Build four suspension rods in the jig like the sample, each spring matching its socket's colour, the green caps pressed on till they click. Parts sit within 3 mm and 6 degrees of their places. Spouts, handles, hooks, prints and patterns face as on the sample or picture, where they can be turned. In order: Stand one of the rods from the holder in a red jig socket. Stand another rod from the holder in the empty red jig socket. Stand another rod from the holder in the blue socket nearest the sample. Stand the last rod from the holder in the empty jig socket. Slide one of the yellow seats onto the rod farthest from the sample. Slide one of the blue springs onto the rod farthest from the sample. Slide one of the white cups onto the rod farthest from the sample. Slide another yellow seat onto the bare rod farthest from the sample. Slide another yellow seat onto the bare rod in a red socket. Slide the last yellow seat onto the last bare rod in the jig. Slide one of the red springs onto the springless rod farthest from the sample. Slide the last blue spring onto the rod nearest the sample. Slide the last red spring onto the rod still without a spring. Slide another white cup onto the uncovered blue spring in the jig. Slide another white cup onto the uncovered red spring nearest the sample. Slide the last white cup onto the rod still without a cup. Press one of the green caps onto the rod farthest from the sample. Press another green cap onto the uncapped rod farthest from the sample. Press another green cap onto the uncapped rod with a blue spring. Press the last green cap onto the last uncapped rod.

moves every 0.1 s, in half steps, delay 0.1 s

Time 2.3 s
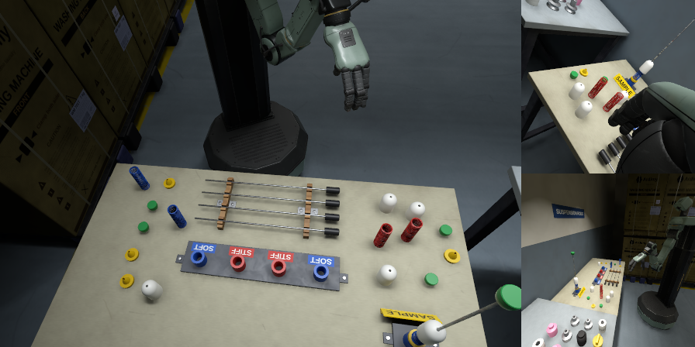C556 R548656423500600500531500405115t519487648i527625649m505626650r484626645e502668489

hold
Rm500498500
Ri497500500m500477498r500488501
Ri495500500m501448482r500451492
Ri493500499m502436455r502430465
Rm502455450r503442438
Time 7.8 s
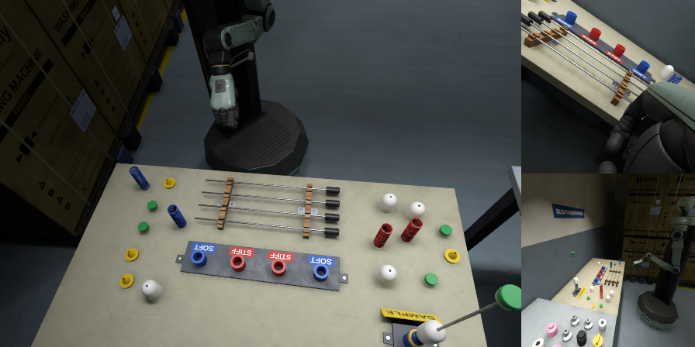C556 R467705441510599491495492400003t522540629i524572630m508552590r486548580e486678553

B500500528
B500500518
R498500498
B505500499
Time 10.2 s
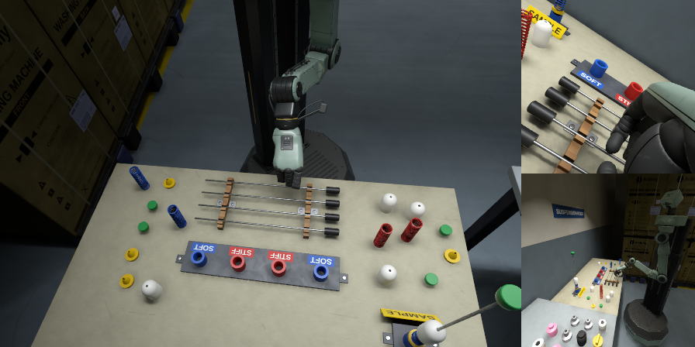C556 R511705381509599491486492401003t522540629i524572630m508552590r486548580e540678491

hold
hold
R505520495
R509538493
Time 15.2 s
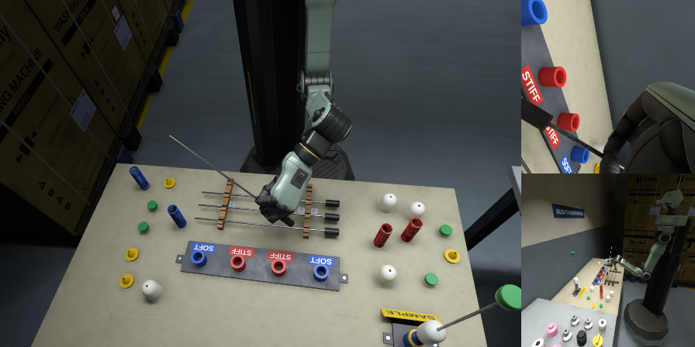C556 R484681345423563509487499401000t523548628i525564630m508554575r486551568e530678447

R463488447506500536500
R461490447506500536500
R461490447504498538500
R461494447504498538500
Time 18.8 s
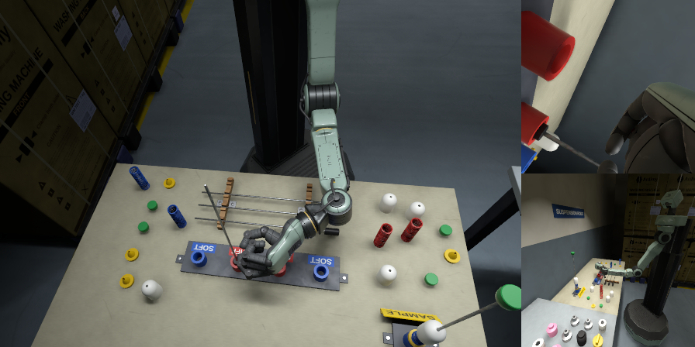C556 R473689321403514518482500402002t522541628i524571631m508553583r487549575e531670427

R529502518494498475500m500500503r500500503
R526502526493500469500m500500503
R527504532492500465500r500500501
R526504534492500465500m499500502
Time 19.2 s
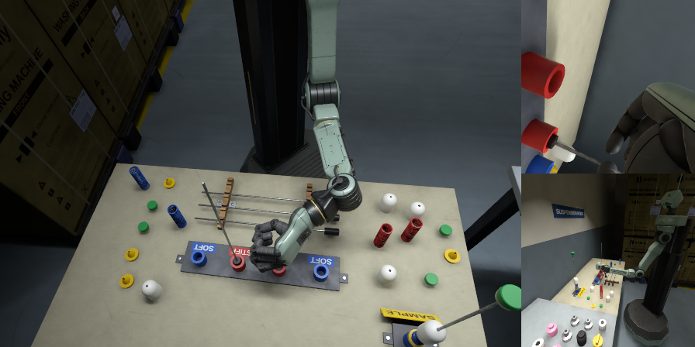C556 R481691327409538515483499401003t522541628i524572631m508553588r487548579e532673434

R526506538492498465500m499500502
R527508542492498463500m500500502
R532512548492500463500
R537514555492502465500
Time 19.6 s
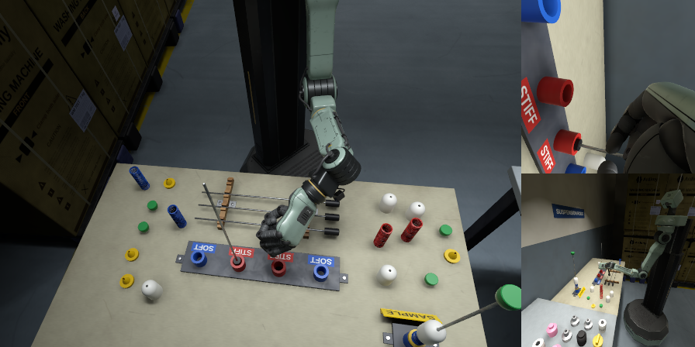C556 R488694336423563510485497401003t522541628i524572631m508553590r486548580e531677444

R543518566492502465500
R548522575492500463500
R549524577492500463500
R548524575492502465500
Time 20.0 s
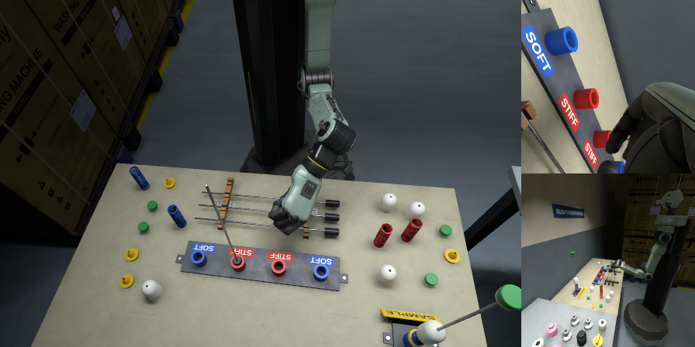C556 R499699352443582505484495401003t522541628i524572631m508553590r486548580e530680460

R541522566492502465500
R533518556492500463500
R523514543492498463500
R513512530494496464500
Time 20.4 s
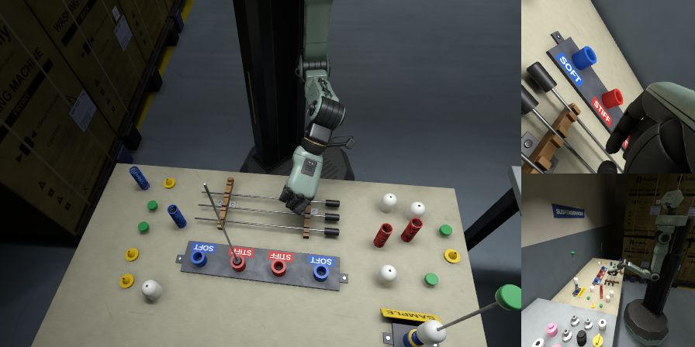C556 R508704364468595499483493402003t522541628i524572631m508553590r486548580e530680476

R505510521494496464500
R503510518492496463500
R502512514492496465500
R500514510495496466500
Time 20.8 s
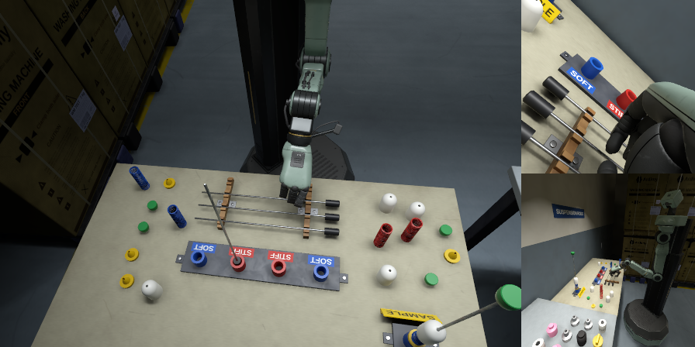C556 R511706368495600493485492401003t522541628i524572631m508553590r486548580e533680481

R499520504496498474500
R498524500498500484500
R500514500
R500504502500500498500
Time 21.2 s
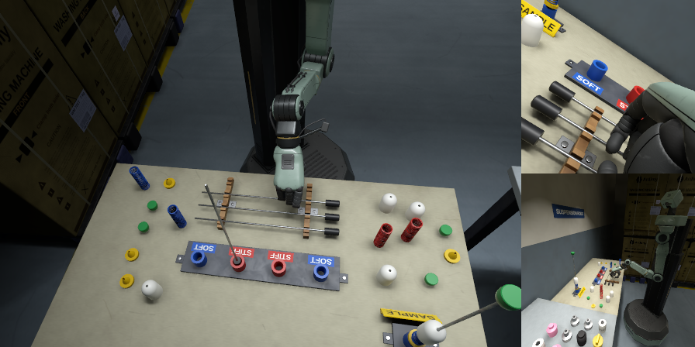C556 R511710369509599491485493401003t522541628i524572631m508553590r486548580e534679482

hold
hold
hold
R500518500
R500536500
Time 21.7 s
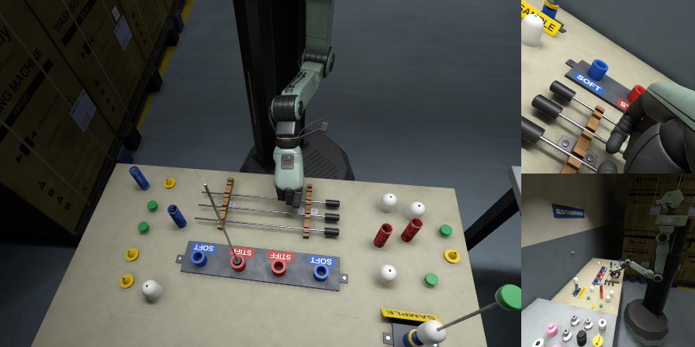C556 R511711369509599491485492401003t522541628i524572631m508553590r486548580e534679482

R500538500498498500500
R500530500
R500516500
hold
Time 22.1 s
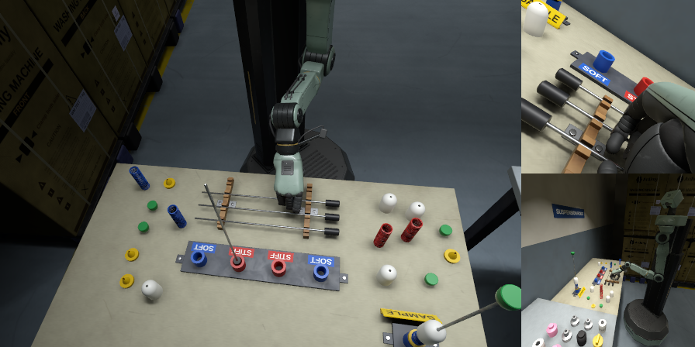C556 R511718369509599490486492401003t522541628i524572631m508553590r486548580e535679484

hold
R500500500t500501500i500498500
Rt500504500i501495500
hold
Rt500504501i501495500
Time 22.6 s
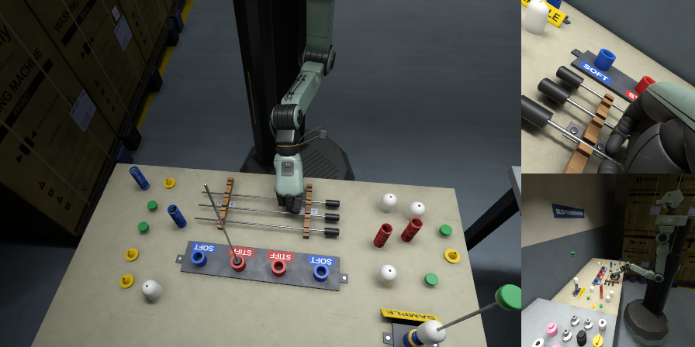C556 R511718369509599490486492401000t522544628i525568631m508553590r486548580e535679484

Rt500503500i500495500
Rt500503500i500495500
Rt500502498i500497498m500500499r500500499
Rt501509494i502491493m500500496r500500497
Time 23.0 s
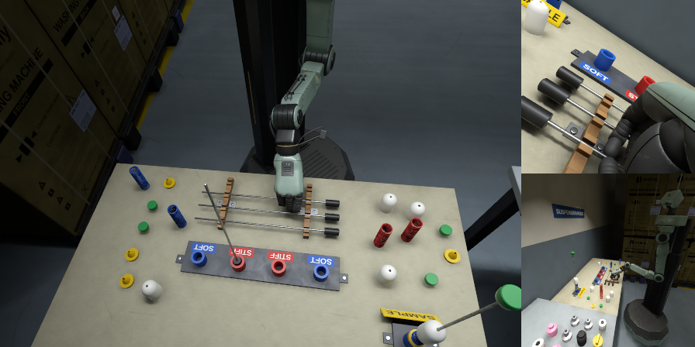C556 R511718369509599490486492401000t522545629i525565631m508553590r486548580e535679484

Rt502516490i503485489r500500496
Rt502517490i503485490m500500496r500500496
Ri503486492m500500496r500500497
Rt502516492m500500496r500500497
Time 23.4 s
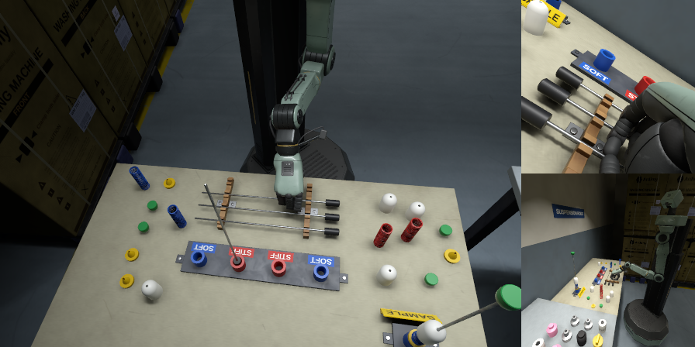C556 R511718369509599490486491401000t522548627i526563629m508553584r487548575e535679484

Ri503485491m500500496r500501497
Rt503516491m500500496r500501497
Rm500500496r500501497
R500500500
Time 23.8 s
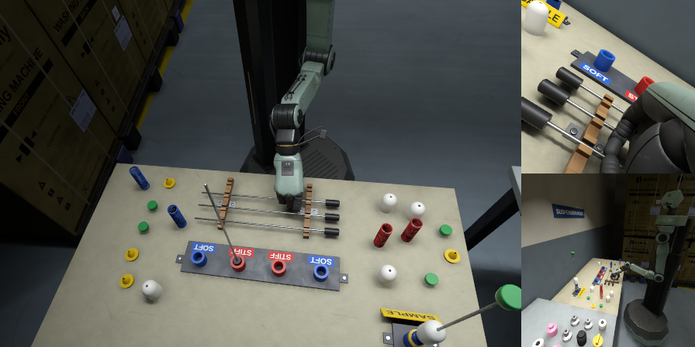C556 R511718369509599490486491401000t522548627i525563629m508553579r486549571e535679484

R500482500m500501497r500501497
R500460498500500502500
R499444496501502508500
R501440494504502515500r500502499
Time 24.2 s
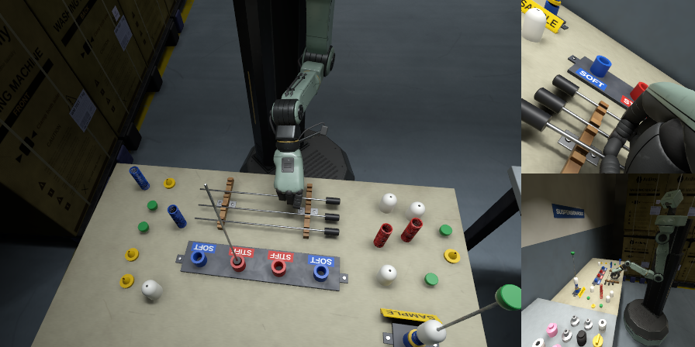C556 R511712368508599490486491401000t522548628i525563630m508554576r486550568e535679483

R500446490506502525500
R502452486507502531500
R501458482508502535500
R499464480510502537500
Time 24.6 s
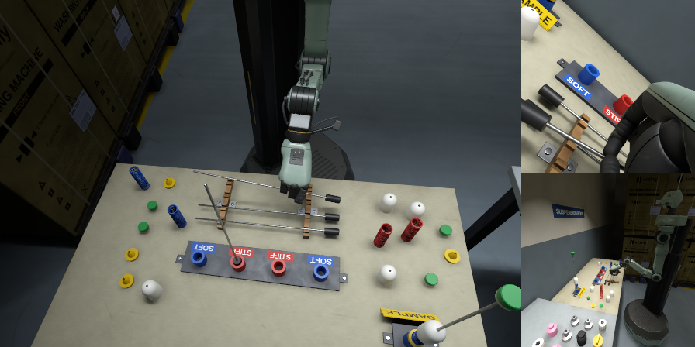C556 R510699366483598495486493401000t522548628i525563630m508554576r486552567e531680476

R498466476510502535500
R497466466510502535500
R491466453510502537500
R487468443510500537500
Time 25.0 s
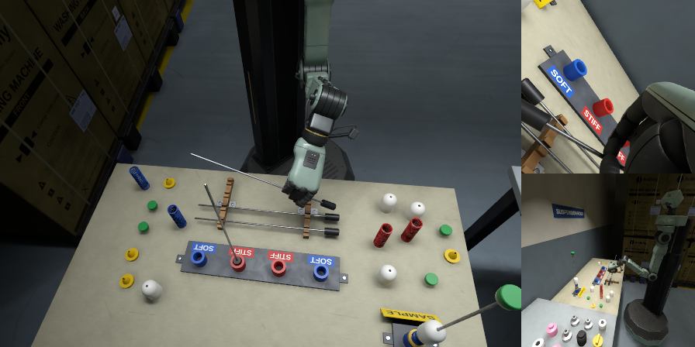C556 R508691358456590503485496401000t522548628i525563630m508554576r486552567e530680463

R487472441508500535500
R487476443506500536500
R487478445506498538500
R488478447506498538500
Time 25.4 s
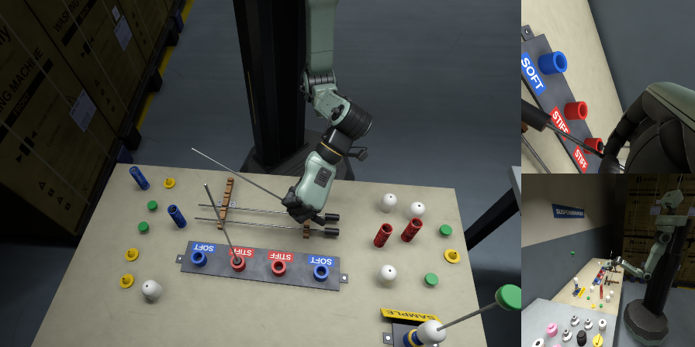C556 R504686347436576508486498401000t522548628i525563630m508554576r486552567e532678451

R486480448506500538500
R486482448506500536500
R486484450506498536500
R484484450506498538500
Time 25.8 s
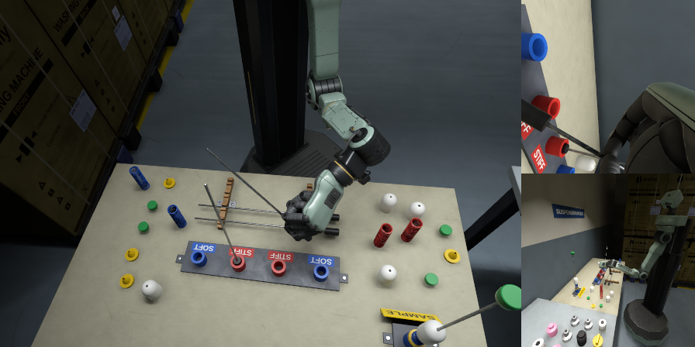C556 R499680334415552511486499401000t522548628i525563630m508554576r486552567e536675438

R484486452506498538500
R486488452506498536500
R484492452504498536500
R483498454503498534500
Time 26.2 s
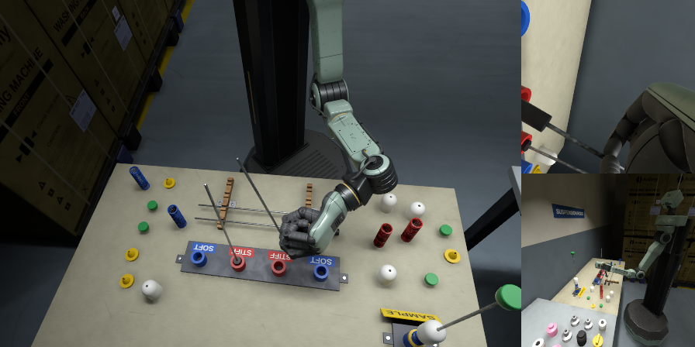C556 R496676323404525513487500401000t522548628i525563630m508554576r486552567e538671429

R487506466504498526500
R491510479503498518500
R496508490
hold
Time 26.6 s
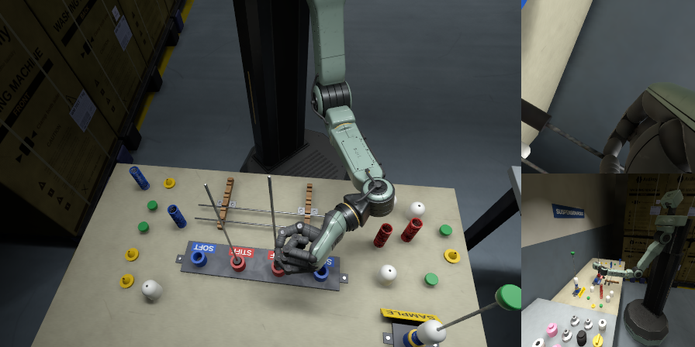C556 R493677317401510512487500401000t522548628i525563630m508554576r486552567e538669425

hold
hold
R499512504498500498500
R499522506
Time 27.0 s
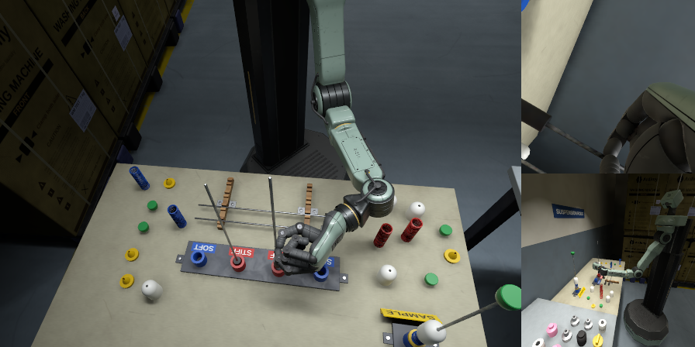C556 R493678318401511512488499401000t522548628i525563630m508554576r486552567e538670426

R501524504498500498500
R502524502
R500528500
R500530500
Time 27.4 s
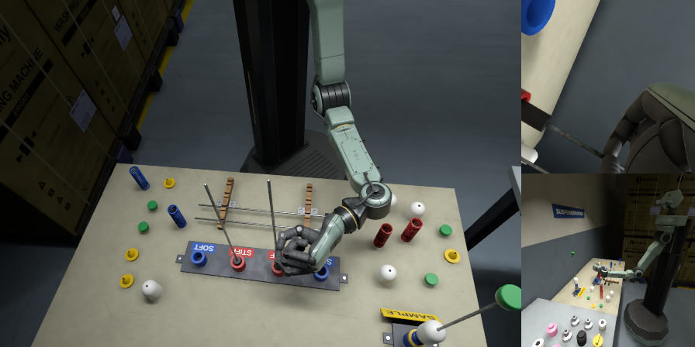C556 R493684318401512512488498401000t522548628i525563630m508554576r486552567e538670426

R500528500
R500526500
R500514500
R500504500
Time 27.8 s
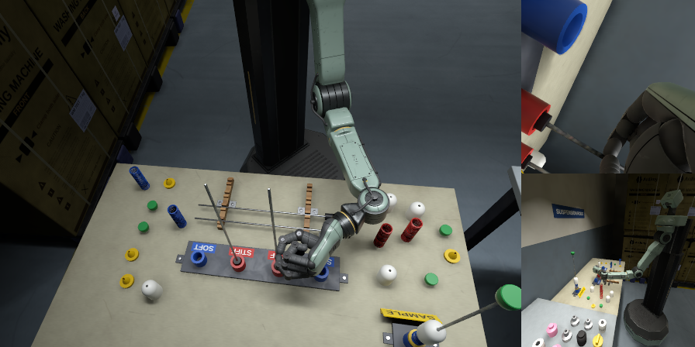C556 R493689318401512512488498401000t522548628i525563630m508554576r486552567e538670426

hold
hold
R500500500500502500500t503512493i503488493
Rt501504498i501496498
R502500500500504500500t500499500i500501500
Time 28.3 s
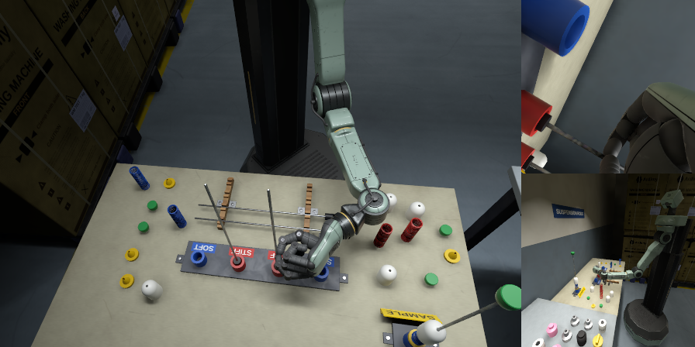C556 R493689318402512513487498401000t522547628i525563630m508554576r486552567e538669425

hold
R500500500500504500500t500499500i500501500
R498500500500504500500t500499500i500501500
R500500500500504500500t500496500i499503500
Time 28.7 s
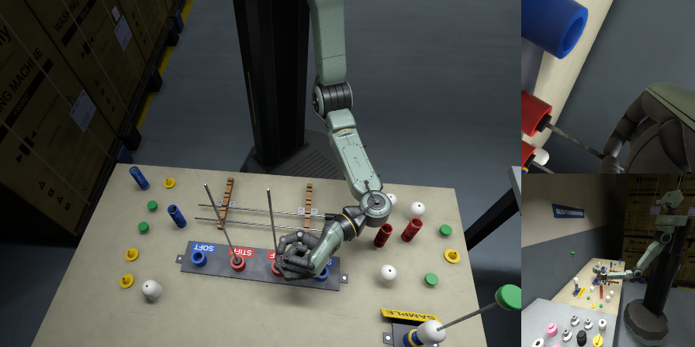C556 R493689318402512516484498401000t522546628i525565630m508554576r486552567e539668423

R504500499t500494500i499507500m500499504r500498503
R524498496m500498508r500497507
R540500496t500498501m500498509r500497508
R539502502499498496500m500500507r500498507
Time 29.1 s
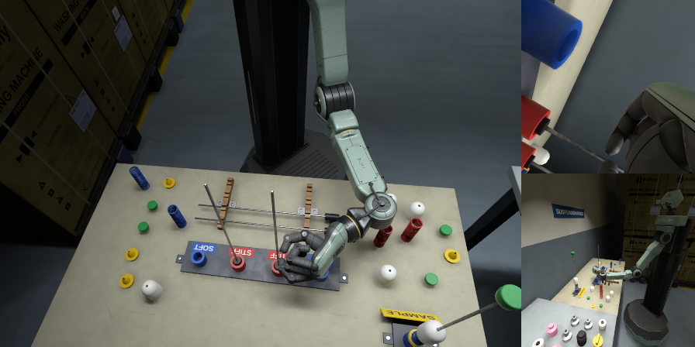C556 R498689318402512517483498402002t522541628i524572630m508552583r487549574e541667421

R526504512499496492500m500501505r500499505
R511510531498494484500m500500503
R499514547496490476500m499500502r500500502
R495516557493486471500
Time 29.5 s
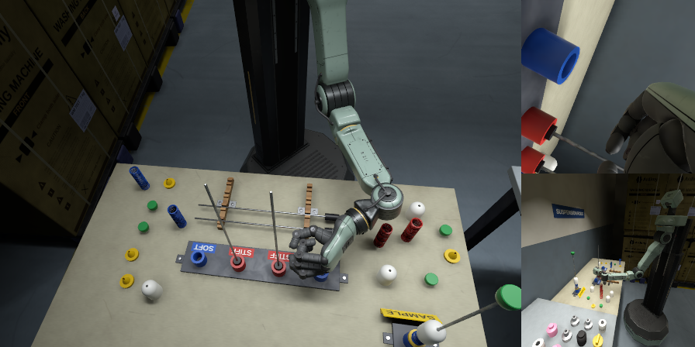C556 R502692324404524511488498401002t522541629i524572630m508552588r487548579e539672431

R493518562493486469500m500501501
R496520565495490468500
R498522565497492468500
R506520562497496466500
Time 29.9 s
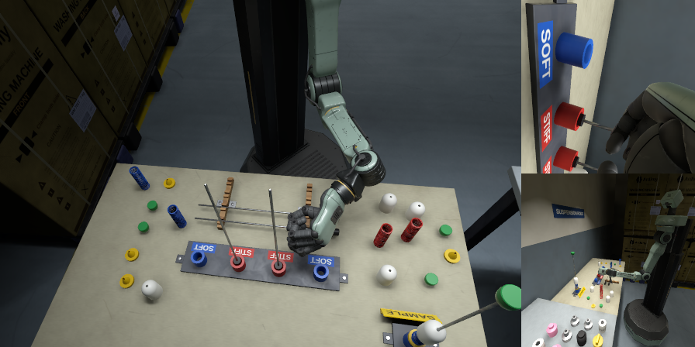C556 R501697338412548501497496400002t522541629i524572630m508553589r487548579e534678451

R511518559496500464500
R514516552497504466500
R515514542497506466500
R513510532496506464500
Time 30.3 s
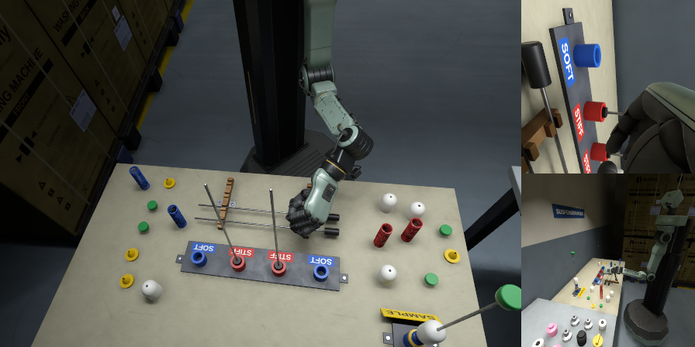C556 R505701348426567500495494400002t522541629i524572630m508553589r487548579e532680461

R511508529498506464500
R508506523497504466500
R505504517497504466500
R504502512496502464500
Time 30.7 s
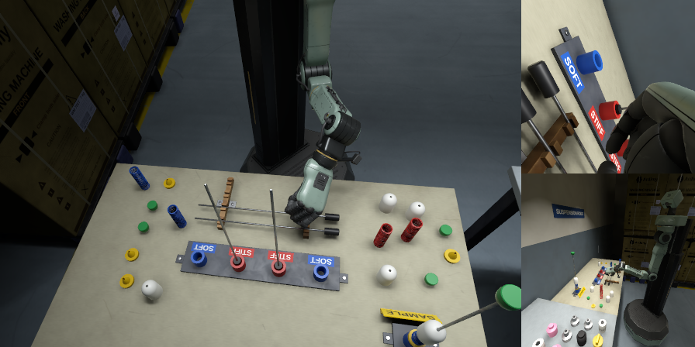C556 R508704355450586500489494401002t522541629i524572630m508553589r487548579e530680467

R502502510494502464500
R500502510494502464500
R497502509494500464500
R497504507495500466500
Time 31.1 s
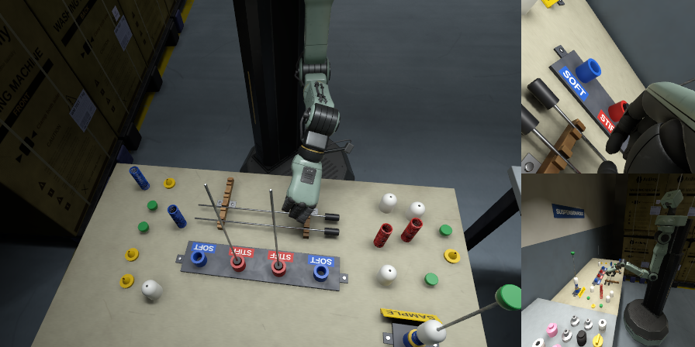C556 R509705357475597496487493401002t522541629i524572630m508553589r487548579e530680470

R497506507495500466500
R495510505494500464500
R495514505493498467500
R496518503494498477500
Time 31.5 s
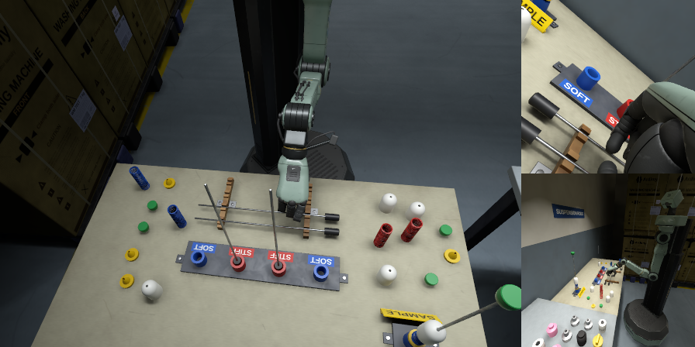C556 R509707357498600493486493401002t522541629i524572630m508553589r487548579e530680471

R498520500498500484500
R500514500499500492500
hold
R500500500500500500500
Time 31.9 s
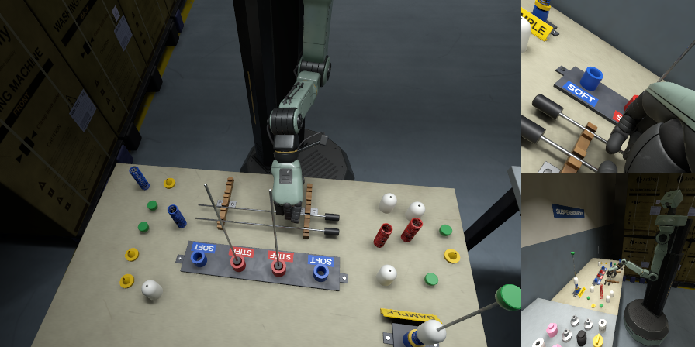C556 R510710358509599491486492401002t522541629i524572630m508553589r487548579e530680472

hold
R500502500
R500514500
R500530500
R500536500
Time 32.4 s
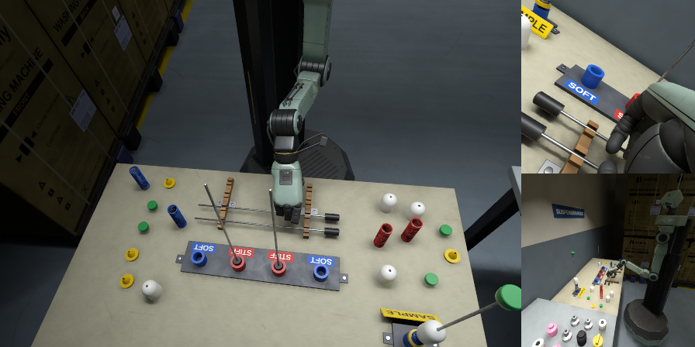C556 R509714358509599491486492401002t522541629i524572630m508553589r487548579e531680472

R500532500
R500520502
hold
hold
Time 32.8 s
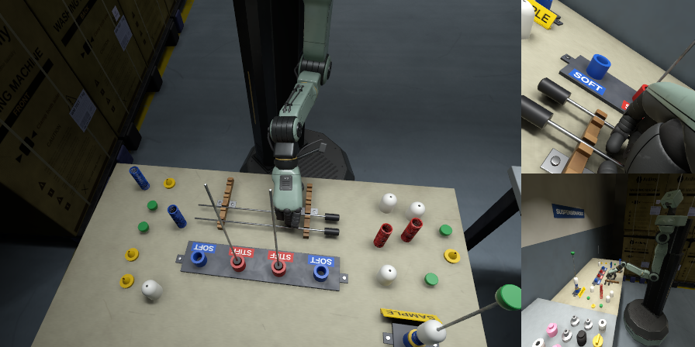C556 R509718358509599491486492401002t522541629i524572630m508553589r487548579e531680474

hold
Rt500503500i500497500
Rt500505500i500496501
Ri500496500
Rt500504500i500495500
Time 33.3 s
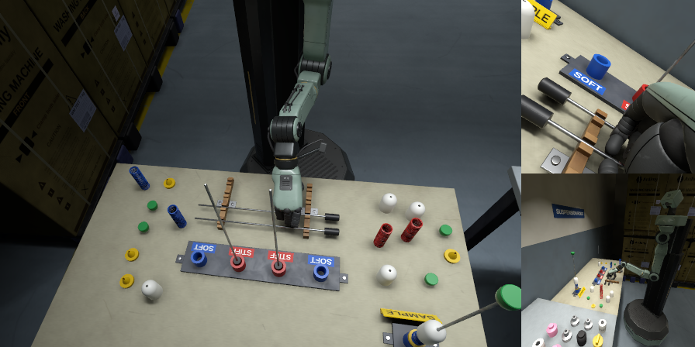C556 R509718358509599491486492401000t522544629i524569631m508553589r487548579e531680474

Rt500503500i501495500
Rt500499500i500499500
Rt501505496i501495496m500500499r500500499
Rt502513492i502488492m500499496r500500497
Rt503518489i504484489r500500496
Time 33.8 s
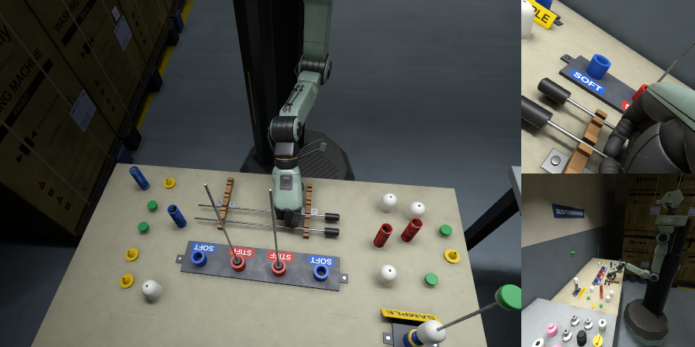C556 R509718358509599491486492401000t522547628i525565630m508553589r487548579e531680474

Rm500500496r500500496
Rt502516491i503485491m500500496r500500497
Rm500500496r500500497
Rm500500496r500501497
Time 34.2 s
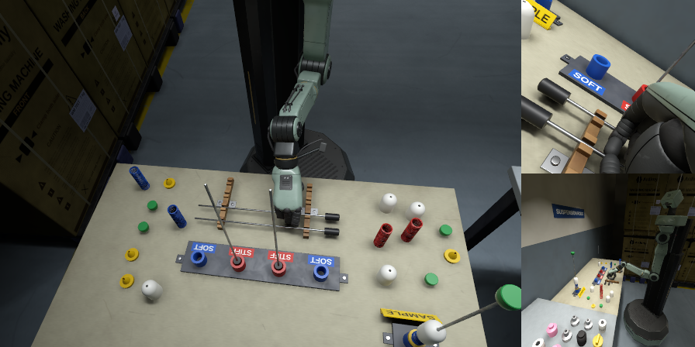C556 R509718358509599491485492401000t522548627i525564629m508552584r487548574e531680474

Rm500500496r500501497
Rm500500496r500501497
R500492500
R500472500m500501498r500501498
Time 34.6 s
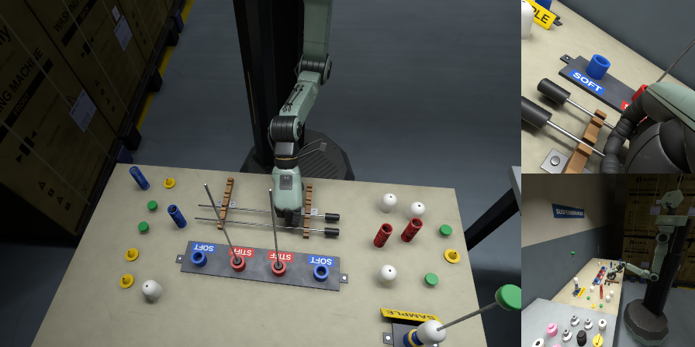C556 R509718358509599491485492401000t523548627i526564629m508552578r487549570e531680474

R501454496501500504500
R507450491502498512500
R510450486503496522500t503516490m500501499r500502499
R513452482505496530500
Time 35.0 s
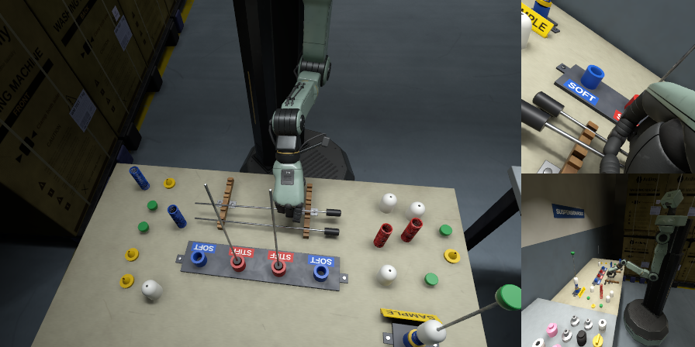C556 R510708357502600492487492401000t522549627i526564630m508553577r486550569e530680470

R517456477508496535500
R517458477508496537500
R517460477506496536500
R516460475504496536500
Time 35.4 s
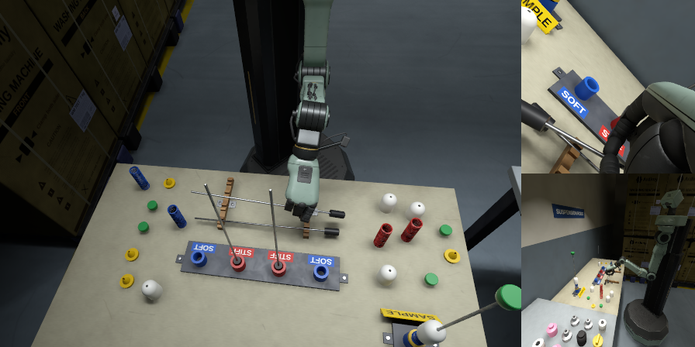C556 R512699352476597496492494401000t523549627i526564630m508554576r486552568e530680462

R516462475504496538500
R516464473506496538500
R515464469506496536500
R515466467504496536500
